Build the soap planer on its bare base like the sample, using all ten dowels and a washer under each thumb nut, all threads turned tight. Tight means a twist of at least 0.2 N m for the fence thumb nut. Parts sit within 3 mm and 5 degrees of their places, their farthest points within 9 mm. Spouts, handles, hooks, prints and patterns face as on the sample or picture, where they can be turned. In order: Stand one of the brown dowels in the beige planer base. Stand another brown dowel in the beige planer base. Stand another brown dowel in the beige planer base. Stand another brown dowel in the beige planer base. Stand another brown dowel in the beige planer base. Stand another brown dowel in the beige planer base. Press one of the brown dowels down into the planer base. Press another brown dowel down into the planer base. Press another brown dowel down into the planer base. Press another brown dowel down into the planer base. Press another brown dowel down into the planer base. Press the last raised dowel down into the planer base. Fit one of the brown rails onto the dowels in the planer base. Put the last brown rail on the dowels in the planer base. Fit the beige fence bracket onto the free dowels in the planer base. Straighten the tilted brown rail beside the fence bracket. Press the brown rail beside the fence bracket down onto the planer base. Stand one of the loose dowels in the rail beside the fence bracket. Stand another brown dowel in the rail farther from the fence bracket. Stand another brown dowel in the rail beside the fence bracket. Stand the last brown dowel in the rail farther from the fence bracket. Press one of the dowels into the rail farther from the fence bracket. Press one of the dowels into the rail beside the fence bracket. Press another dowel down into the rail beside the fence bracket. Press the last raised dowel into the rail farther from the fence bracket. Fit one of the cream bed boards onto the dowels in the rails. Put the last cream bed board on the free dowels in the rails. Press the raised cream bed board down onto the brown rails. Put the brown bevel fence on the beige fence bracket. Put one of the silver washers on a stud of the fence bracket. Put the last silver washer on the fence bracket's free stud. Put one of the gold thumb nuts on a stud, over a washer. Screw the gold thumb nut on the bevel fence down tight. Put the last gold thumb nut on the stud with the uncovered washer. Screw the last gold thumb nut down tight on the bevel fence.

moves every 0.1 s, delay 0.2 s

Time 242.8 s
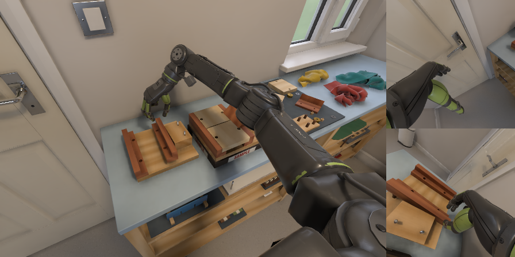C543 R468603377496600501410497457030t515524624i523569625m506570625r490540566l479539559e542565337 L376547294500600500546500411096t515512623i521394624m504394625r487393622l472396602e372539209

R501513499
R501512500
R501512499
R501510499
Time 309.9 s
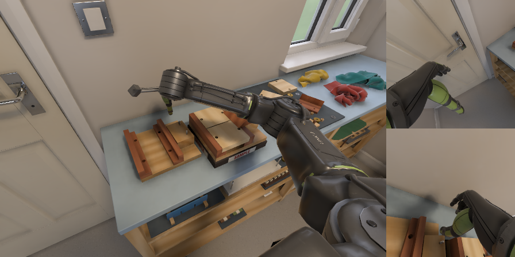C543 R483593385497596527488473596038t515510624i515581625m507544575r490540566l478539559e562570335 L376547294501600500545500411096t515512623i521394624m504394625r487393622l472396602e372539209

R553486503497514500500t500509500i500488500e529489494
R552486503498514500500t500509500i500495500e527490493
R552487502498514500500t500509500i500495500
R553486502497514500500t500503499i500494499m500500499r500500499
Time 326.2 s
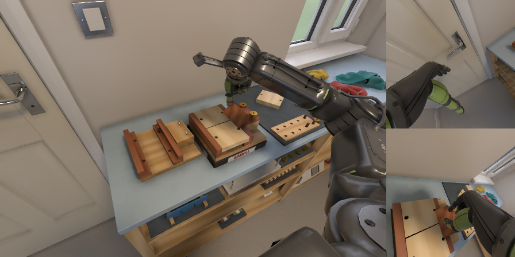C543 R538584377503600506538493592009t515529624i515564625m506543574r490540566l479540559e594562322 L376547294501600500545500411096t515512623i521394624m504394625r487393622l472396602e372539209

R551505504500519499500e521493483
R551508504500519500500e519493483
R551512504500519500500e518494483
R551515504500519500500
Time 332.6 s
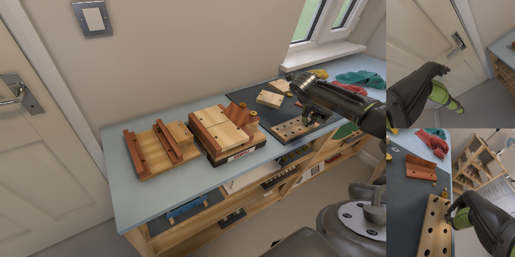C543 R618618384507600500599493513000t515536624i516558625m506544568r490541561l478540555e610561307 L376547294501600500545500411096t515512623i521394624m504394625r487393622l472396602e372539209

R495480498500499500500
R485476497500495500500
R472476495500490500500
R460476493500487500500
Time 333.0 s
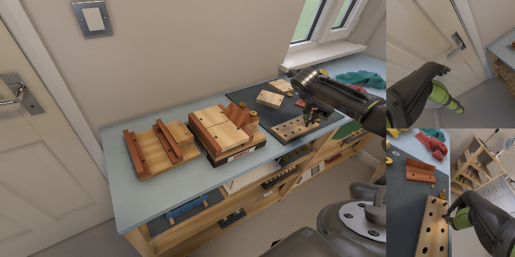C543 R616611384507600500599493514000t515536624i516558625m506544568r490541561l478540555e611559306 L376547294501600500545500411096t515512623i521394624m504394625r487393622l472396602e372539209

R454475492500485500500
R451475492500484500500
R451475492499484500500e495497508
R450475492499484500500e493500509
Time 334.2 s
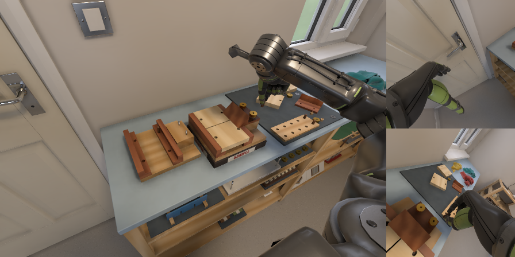C543 R556582375505600505566493574000t515536624i516558625m506544568r490541561l478540555e599557319 L376547294501600500546500411096t515512623i521394624m504394625r487393622l472396602e372539209

R446499492500482501500e477495517
R446504492500482500500e474496517
R447507491500482500500e473500516
R447509491500482501500
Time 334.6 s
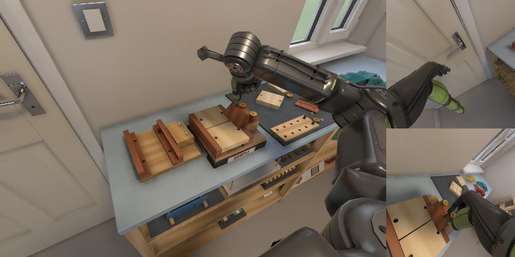C543 R532581372504600506544493589000t515536624i516558625m506544568r490541561l478540555e589556327 L376548294501600500545500411096t515512623i521394624m504394625r487393622l472396602e372539209

R447511492500483501500
R448512492500483500500
R448511492500483500500
R448511492500482501500e470506509
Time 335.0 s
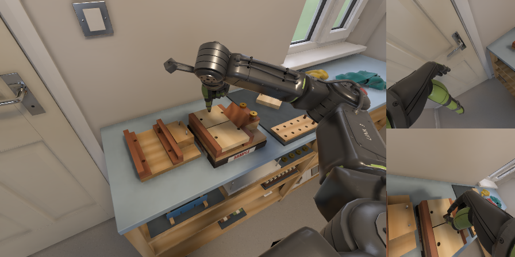C543 R506586368502600506516494598000t515536624i516558625m506544568r490541561l478540555e575558333 L376547294501600500545500411096t515512623i521394624m504394625r487393622l472396602e372539209

R448512491500482501500e468503508
R448511491501483501500
R449511492501483501500
R448511492500482501500
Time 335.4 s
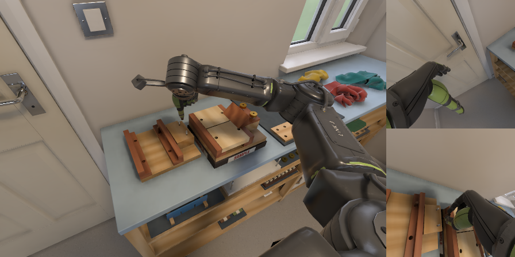C543 R485591364501600506493494600000t515536624i516558625m506544568r490541561l478540555e561559336 L376547294501600500546500411096t515512623i521394624m504394625r487393622l472396602e372539209

R448512492500482500500
R451511493501483501500
R456510494501485501500
R465510495500488501500
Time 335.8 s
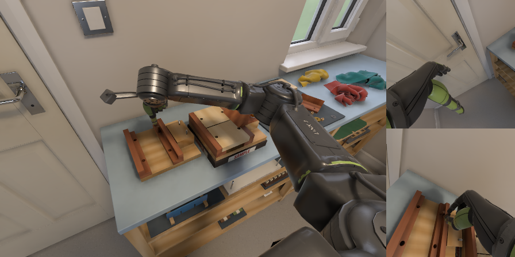C543 R462596361499600506467494594000t515536624i516558625m506544568r490541561l478540555e546562337 L376547294501600500545500411096t515512623i521394624m504394625r487393622l472396602e372539209

R476511496500492501500
R487511498500495501500
R495509499
R500506500
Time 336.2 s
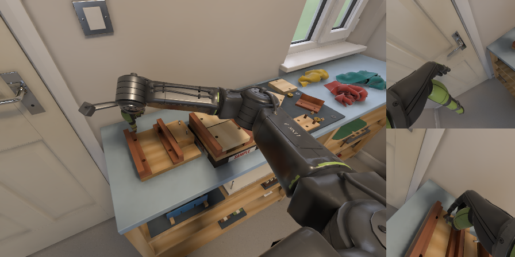C543 R448601359498600506453494588000t515536624i516558625m506544568r490541561l478540555e538565336 L376547294501600500546500411096t515512623i521394624m504394625r487393622l472396602e373539209

hold
hold
R502498499
hold
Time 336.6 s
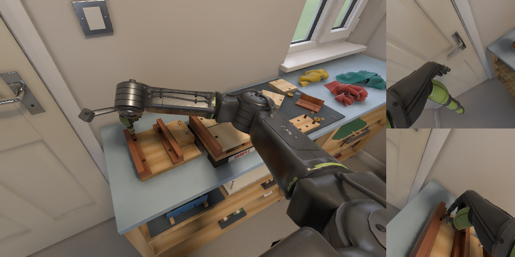C543 R447603359497600506452494587000t515536624i516558625m506544568r490541561l478540555e538566336 L376547294501600500545500411096t515512623i521394624m504394625r487393622l472396602e372539209

hold
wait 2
R503499501
hold
hold
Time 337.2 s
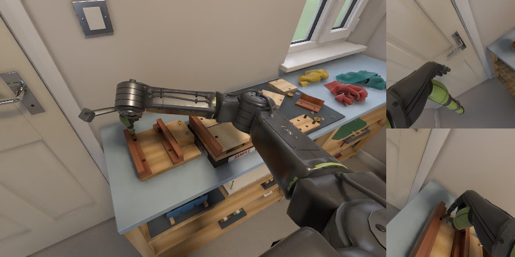C543 R448603359497600506452493587000t515536624i516558625m506544568r490541561l478540555e539566336 L376547294501600500545500411096t515512623i521394624m504394625r487393622l472396602e372539209

hold
hold
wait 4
R501501499502500501500
R501502498504500502500
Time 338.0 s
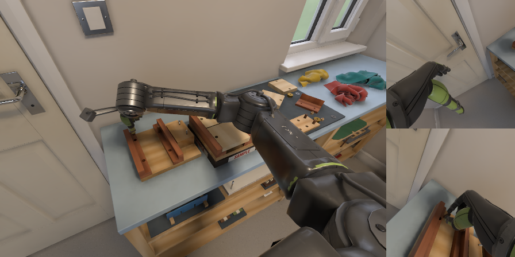C543 R448603359497600506452493587000t515536624i516558625m506544568r490541561l478540555e539566336 L376547294501600500545500411096t515512623i521394624m504394625r487393622l472396602e372539209

R501504498
R501506499
R501507500
R502507500
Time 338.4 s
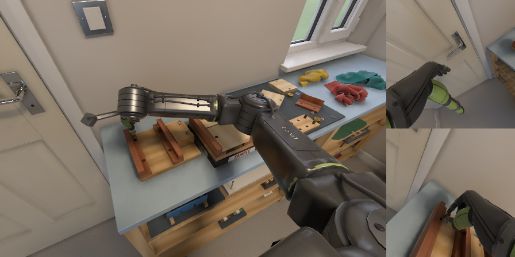C543 R448605359495599509452489587000t515536624i516558625m506544568r490541561l478540555e539568336 L376547294501600500545500411096t515512623i521394624m504394625r487393622l472396602e372539209

R502506499501500500500
R501506499
R501506499
R501506500
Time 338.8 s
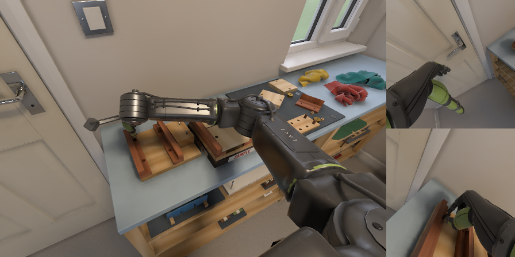C543 R448608359495599510452489587000t515536624i516558625m506544568r490541561l478540555e540570336 L376547294501600500545500411096t515512623i521394624m504394625r487393622l472396602e372539209

R501505500
R501503500
hold
R501500499
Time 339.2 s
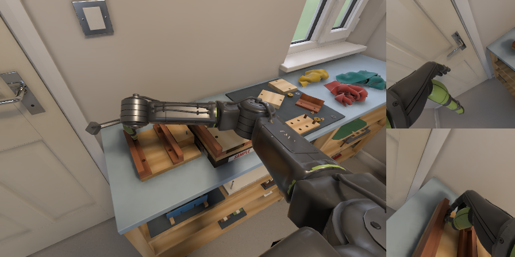C543 R448611359495599510452489587000t515536624i516558625m506544568r490541561l478540555e540571335 L376547294501600500545500411096t515512623i521394624m504394625r487393622l472396602e372539209

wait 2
Rt501502500
Rt500501500i500499500
Rt500499500i500501500
R502499500t500496500i500503500
Ri500503500
hold
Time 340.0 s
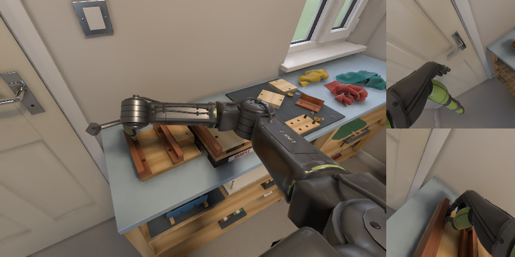C543 R448611359495599510452489587001t515535624i516559625m506544568r490541561l478540555e540571335 L376547294501600500545500411096t515512623i521394624m504394625r487393622l472396602e372539209

Rt500498500i499502500m500500502r500500502l500500501
Rt500498500i499502500r500499503l500499503
Rm500501503
Ri500502500m500500502r500500502l501499503
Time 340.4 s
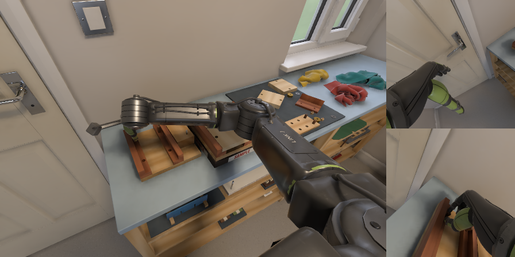C543 R448611359495599510452489587006t515532624i515562625m507544570r491541563l478540557e540571335 L376547294501600500545500411096t515512623i521394624m504394625r487393622l472396602e372539209

Ri500501500m500500502r500500502
Rm500500502
Rm500500502
R501497499t500499500
R501490499
R502481500t500499501
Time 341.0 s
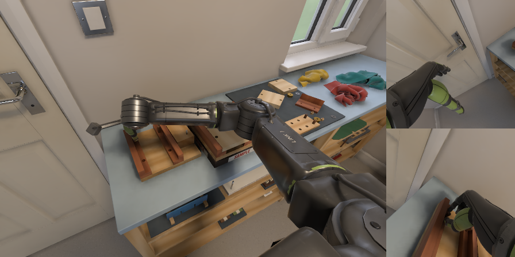C543 R448611359495599510452489587008t515531624i515564625m507544573r491540566l479539560e540571335 L376547294501600500545500411096t515512623i521394624m504394625r487393622l472396602e372539209

R511476502500502500500
R522476504499505500500e515485504
R536479507499508500500
R548484510500511500500
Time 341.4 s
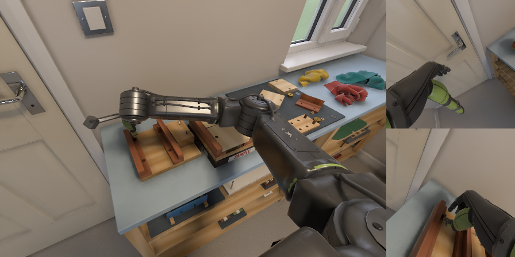C543 R451604360496599510454489588009t515529625i515564625m507544574r491540566l479539560e543567336 L376547294501600500545500411096t515512623i521394624m504394625r487393622l472396602e373539209

R554487511500512500500
R554487511499512500500
R553487511499512500500
R552487511499512499500e536491494
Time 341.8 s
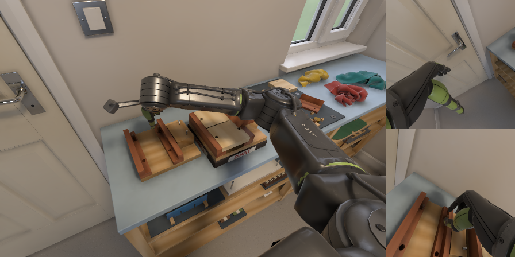C543 R471597364497599510468489594009t515530625i515564625m507544574r491540566l479539560e559564336 L376547294501600500545500411096t515512623i521394624m504394625r487393622l472396602e372539209

R552487511499513499500e537490492
R553486511500513500500e535491490
R553487511500512500500e534493488
R553487510499512499500e532493487
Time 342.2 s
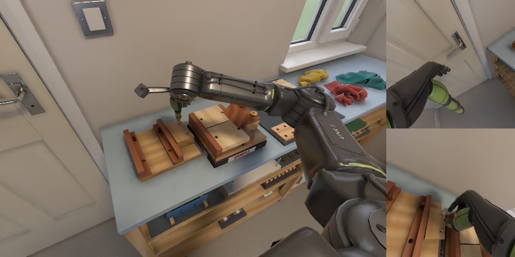C543 R493592369499600510487490599009t515530625i515564625m507544574r491540566l479539560e575561333 L376547294501600500545500411096t515512623i521394624m504394625r487393622l472396602e372539209

R553487511499512499500e532493485
R553488511500512500500e532493483
R553489511500513500500e530493482
R553492510499513500500e526494482
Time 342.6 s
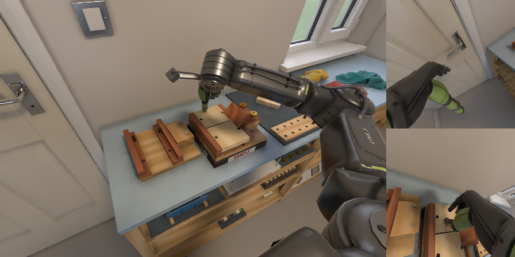C543 R516587374501600509504491599009t515530625i515564625m507544574r491540566l479539560e589558326 L376547294501600500545500411096t515512623i521394624m504394625r487393622l472396602e372539209

R553494511499512500500
R554498511500512499500
R554500511500513499500
R553503511500513500500
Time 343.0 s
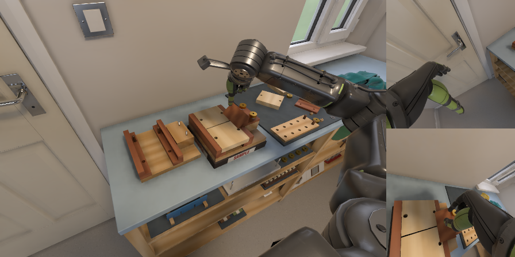C543 R542585380503600508525492596009t515530625i515564625m507544574r491540566l479539560e601557317 L376548294501600500545500411096t515512623i521394624m504394625r487393622l472396602e372539209

R552507511500512500500
R552511511500512500500
R551514510500512500500
R551516510500512500500
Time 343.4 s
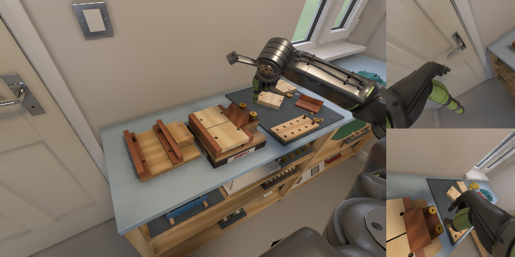C543 R562587385504600507541492591009t515530625i515564625m507544574r491540566l479539560e609555309 L376548294501600500545500411096t515512623i521394624m504394625r487393622l472396602e372539209

R551516510500512500500
R550517510500512500500
R550517510500512500500
R550517510500512500500
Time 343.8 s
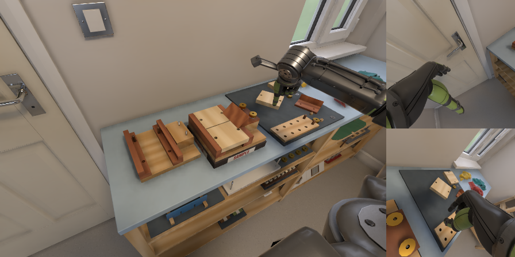C543 R584594390504600505557493582009t515530625i515564625m507544574r491540566l479539560e613555303 L376548294501600500545500411096t515512623i521394624m504394625r487393622l472396602e372539209

R550517510500512499500
R549517510500511499500
R545516510500510500500
R539515508500510500500
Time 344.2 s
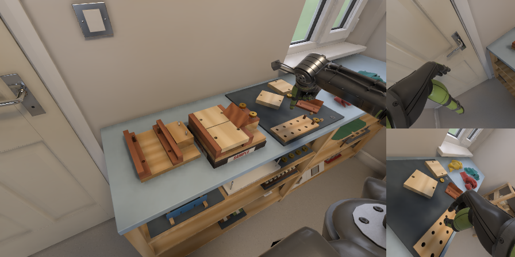C543 R606603394505600504570494571009t515530625i515564625m507544574r491540566l479539560e614555303 L376548294501600500545500411096t515512623i521394624m504394625r487393622l472396602e372539209

R529514505501507500500
R518513503501504499500
R508510501500502499500
R501507500500501500500
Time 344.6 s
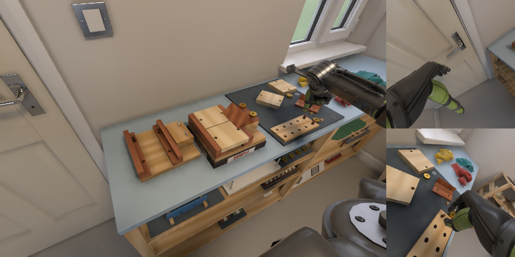C543 R621610398505600503578494562009t515530625i515564625m507544574r491540566l479539560e612557304 L376548294501600500545500411096t515512623i521394624m504394625r487393622l472396602e371539209

hold
hold
R500498499
hold
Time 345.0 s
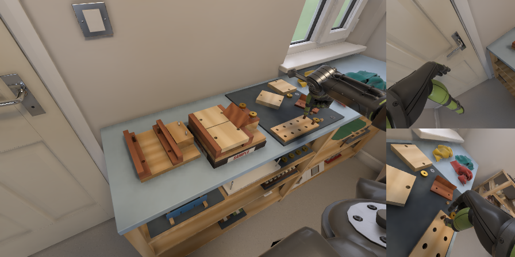C543 R622613398505600503579494561009t515530625i515564625m507544574r491540566l479539560e612558305 L376548294501600500546500411096t515512623i521394624m504394625r487393622l472396602e372539209

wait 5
R499500499
R499503499
R499506499
R500507499
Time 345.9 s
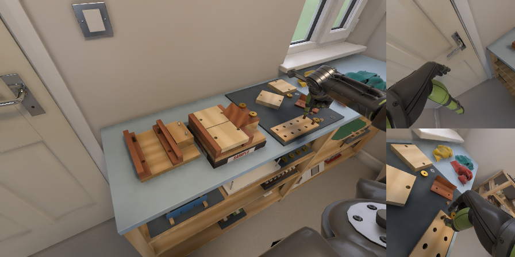C543 R622614398506600503579494561009t515530625i515564625m507544574r491540566l479539560e611558305 L376548294501600500545500411096t515512623i521394624m504394625r487393622l472396602e372539209

R500507499
R499507499
R499505499
R500502499
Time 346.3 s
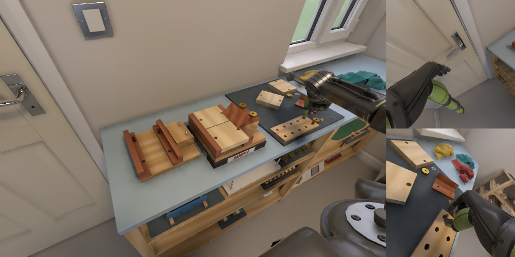C543 R622617398506600503579494561009t515530625i515564625m507544574r491540566l479539560e611559306 L376548294501600500545500411096t515512623i521394624m504394625r487393622l472396602e372539209

R500500499
hold
hold
hold
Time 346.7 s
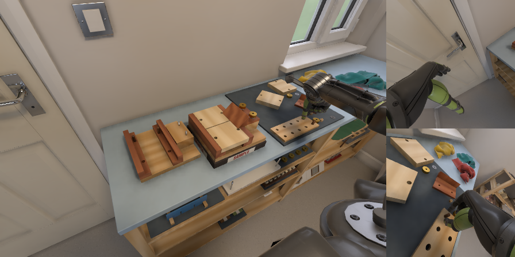C543 R622619398506600503579494561009t515530625i515564625m507544574r491540566l479539560e611559306 L376548294501600500545500411096t515512623i521394624m504394625r487393622l472396602e372539209

hold
R499498499
R498498498
hold
R499498499
R499498499
hold
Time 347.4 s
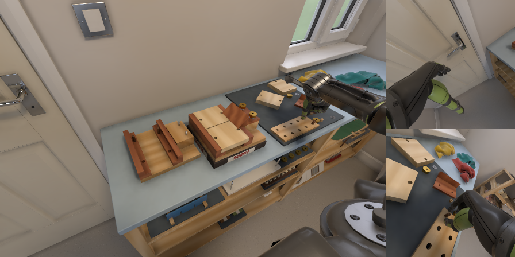C543 R622618398506600503579494561009t515530625i515564625m507544574r491540566l479539560e611559306 L376548294501600500545500411096t515512623i521394624m504394625r487393622l472396602e372539209

Rt500506499i500496500
hold
Rt500505500i500495500
Rt500502499i500498499
Rt501503499i501496499m500500498r499500498l500500498
Rt500501500i500498500m499500500r499500500l500500499
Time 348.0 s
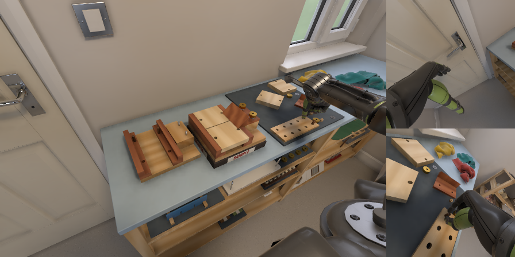C543 R622618398506600503579494561001t515535624i516559625m507544574r491540566l479539560e611559306 L376548294501600500545500411096t515512623i521394624m504394625r487393622l472396602e372539209

Rt500503500i500497500m500500498r500500499l500500499
Rm500500498r500501498l500501498
Rt501504499i501496499m500500497r500500497
Rm500500497r500500497l500500498
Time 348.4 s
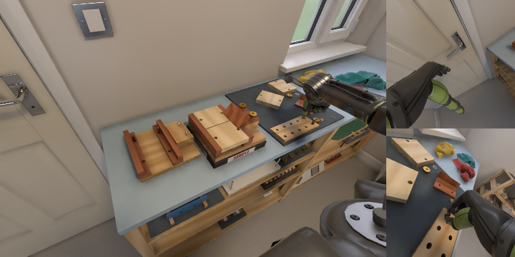C543 R622618398506600503579494561000t515536624i516558625m506544572r490540565l479539558e611559306 L376548294501600500545500411096t515512623i521394624m504394625r487393622l472396602e372539209

Rr500501498l500500498
R500498499t500504499
R500494499i500496499m500500499
R499489499
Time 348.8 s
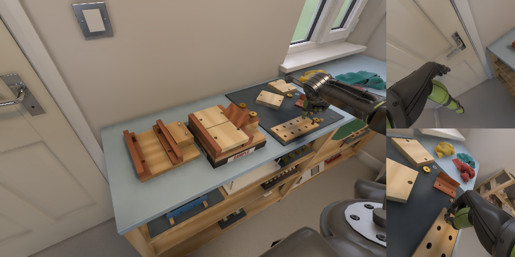C543 R622618398506600503579494561000t515536624i516558625m506544569r490541561l478540555e611559306 L376548294501600500545500411096t515512623i521394624m504394625r487393622l472396602e372539209

R496482498501499500500
R491478495500498500500t500503499
R479476491500494500500t500502499i500498499m500500501
R466477487500490500500r500499501l501500501
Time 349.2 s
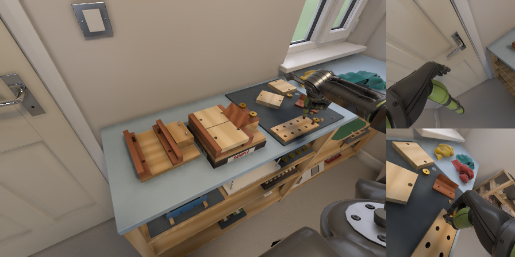C543 R621613398506600503579493561000t515536624i516557626m506544568r490541561l478540555e612557304 L376548294501600500545500411096t515512623i521394624m504394625r487393622l472396602e372539209

R457478483500488500500t500502500m500500502
R452477482500487500500t500504499i500497499
R451476482500486500500i501496499m500499500
R451477482499485500500m500500499
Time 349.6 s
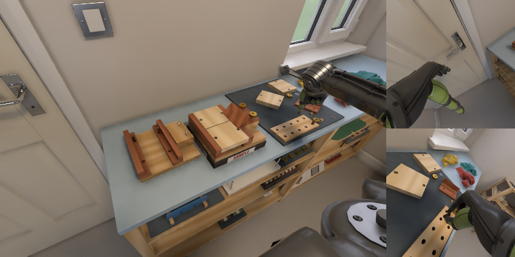C543 R606604392505600504569493572000t515536624i516558625m506544570r490541562l479540556e615554300 L376548294501600500545500411096t515512623i521394624m504394625r487393622l472396602e372539209

R451477482499485501500m500500498r500501499l500500499
R451477482500486501500
R451477482500486500500
R450478482499486500500
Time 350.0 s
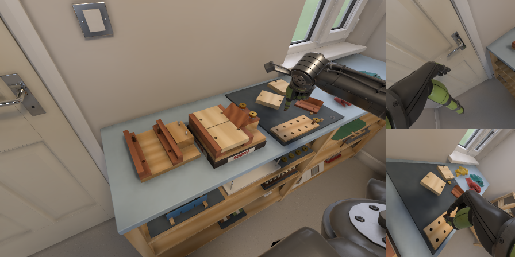C543 R585594385504600505551493585000t515536624i516557625m507544569r490541561l479540555e616552299 L376548294501600500545500411096t515512623i521394624m504394625r487393622l472396602e372539209

R450479482499486501500
R450480482500486501500
R450483481500485500500
R449488481500485500500e485503521
